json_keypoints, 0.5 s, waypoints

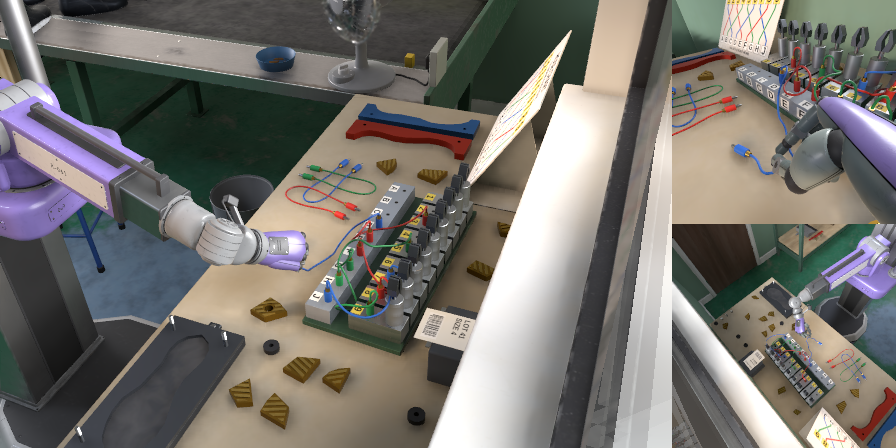R 628 67 57, -30 57 -77, 89 46 0, 0, tips 16 41 119, 17 56 121, 6 36 85, -8 31 76, -17 31 67. Base. Camera 1186 -884 962, -34 72 -61, 92 40 -4
{"arm": {"points": [663.5, -1.3, 149.5, 619.1, 62.2, 57.4, 636.9, 71.5, 57.4], "thumb": [16.0, 41.1, 119.0], "index": [16.8, 55.7, 120.7], "middle": [6.0, 35.6, 84.5], "ring": [-8.3, 30.9, 75.8], "little": [-17.5, 31.5, 66.9]}, "base": [0.0, 0.0, 0.000]}

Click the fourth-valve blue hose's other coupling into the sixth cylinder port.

{"arm": {"points": [654.0, 6.4, 142.6, 610.3, 76.4, 54.2, 638.3, 87.4, 54.2], "thumb": [15.5, 27.0, 122.2], "index": [15.2, 68.3, 123.3], "middle": [6.0, 36.6, 87.2], "ring": [-8.3, 31.6, 77.7], "little": [-18.0, 32.3, 70.0]}, "base": [0.1, -0.1, 0.000]}
